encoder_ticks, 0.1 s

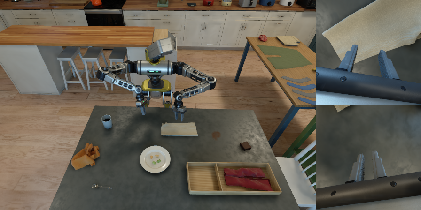R joints 113 33 -123 131 -115 53 29, 379 -71 122, 35 22 -91, 92 -27 29, 17. L joints 87 54 -97 121 70 -84 33, 413 220 103, 21 11 -97, -56 -80 -21, 45. Torso joints 362. Base. Camera 1451 108 1210, -73 -4 -68, -5 100 -1
3328,2427,645,3535,742,2650,2381,17,3039,2667,946,3424,2845,1093,2424,45,362,0,0,2048

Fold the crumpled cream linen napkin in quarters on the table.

3359,2445,631,3523,808,2641,2354,17,3029,2603,964,3365,2886,1075,2513,45,361,0,0,2048
